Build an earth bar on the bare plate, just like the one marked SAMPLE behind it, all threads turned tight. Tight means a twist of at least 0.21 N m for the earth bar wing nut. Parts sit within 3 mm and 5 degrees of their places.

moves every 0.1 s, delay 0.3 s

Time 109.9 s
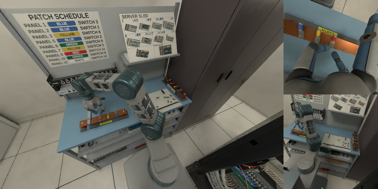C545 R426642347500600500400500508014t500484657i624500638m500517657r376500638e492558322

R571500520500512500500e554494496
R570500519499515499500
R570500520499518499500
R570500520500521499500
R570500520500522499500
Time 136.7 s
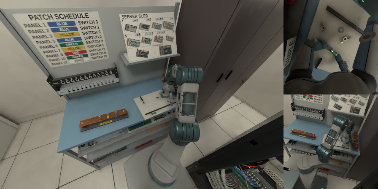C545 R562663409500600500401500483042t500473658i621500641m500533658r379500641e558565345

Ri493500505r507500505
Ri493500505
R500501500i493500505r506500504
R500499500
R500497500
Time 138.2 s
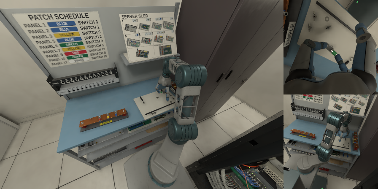C545 R546641401500600501403500474042t500472658i599500655m500532658r395500652e553557333

R436500470499473500500e486498490
R436500470499471501500
R436500470500470501500
R435500470500469501500
R436501470499468500500
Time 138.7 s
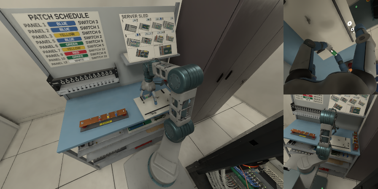C545 R512640385501600500423501436042t500472658i598500655m500532658r400500655e543553324

R437500470499468500500
R437500470500469501500
R437500469500470501500
R437500469500472500500
R436500470500474500500
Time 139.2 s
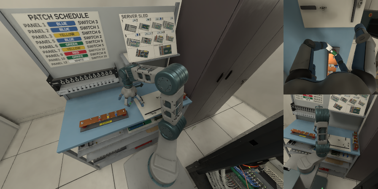C545 R478640369501600500471500404042t500472658i598500655m500532658r400500655e530553323

R436500470499476501500
R437500470499480501500
R437500471500484501500
R437500470501488501500t500510496m500487496r500500499
R438500471500492501500
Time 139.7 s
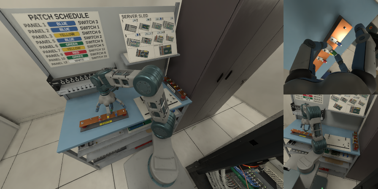C545 R444640352500600500520500402042t500472658i598500655m500532658r400500655e509556324

R451503476
R467506484500499500500r502500501
R484504493
R495502498
R501500501
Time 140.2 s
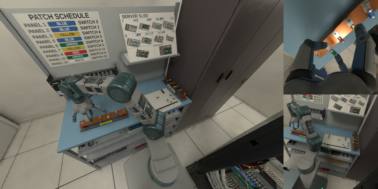C545 R414641338501600500535499406042t500472658i598500655m500533658r400500654e484562321

R501500500
R500500500500500501500
hold
hold
hold
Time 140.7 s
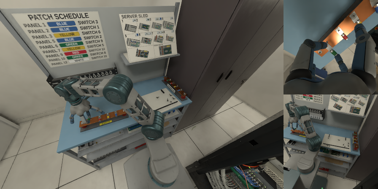C545 R411642337500600500535500406042t500472658i598500655m500533658r402500656e480564320

hold
R500507500
R500513500500501500500
R500513500
R500509500
R500506500
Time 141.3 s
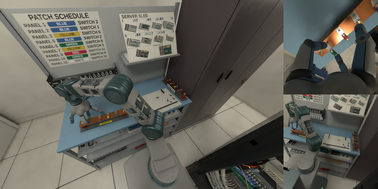C545 R411644337500600500535500406042t500472658i598500655m500533658r402500656e480564321

R500505501
R500504501e500504502
hold
R501501500
hold
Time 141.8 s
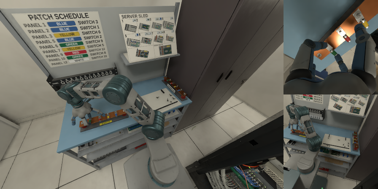C545 R411648337500600500535500406042t500472658i598500655m500533658r402500656e479566321

R500500500
hold
Rt500508497m500491498
Rt500503499m500497499
Rt500499500m500501500
Rt500496500m500503500
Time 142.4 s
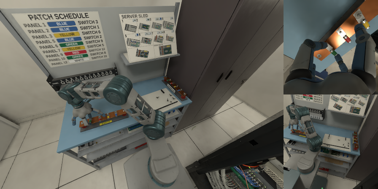C545 R411649337500600500534500406042t500472658i598500655m500533658r402500656e479566321

Rt500494500m500505500
Rt500491500i512500493m500505500r487500493
Ri518500489r483500490
Ri518500489r483500489
Ri512500492r486500490
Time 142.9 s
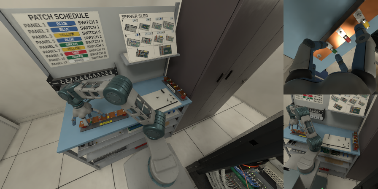C545 R411649337500600500534500406047t500469658i598500655m500535658r402500656e479566321

Ri509500493r489500491
Ri508500494r492500493
hold
R500499500i504500497r497500498
R500496500
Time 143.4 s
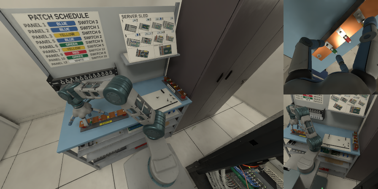C545 R411649337500600500534500406057t500462658i617500643m500538658r381500643e479566321

R500491500
R500484500
R500480500
R500485500
hold
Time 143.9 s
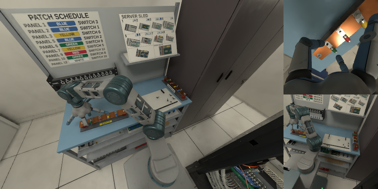C545 R411647337500600500534500406057t500462658i624500638m500538658r376500638e480565321

hold
hold
R511498503t500512500m500487499
R524496508
R542496515500501500500t500513500m500487500
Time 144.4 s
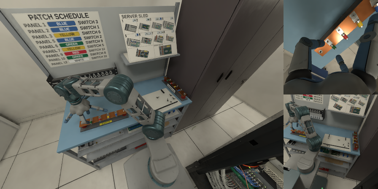C545 R411641337500600500534500406057t500462658i624500638m500538658r376500638e480564321

R556499521500503500500t500513500m500488500
R564500523500505500500t500503499m500497499
R565499523500507499500t500510495i498500502m500485493r502500502
R564499522500510499500t500502499i500500499m500497499r500500499
R564500523500512499500t500511496i498500502m500485494r502500502
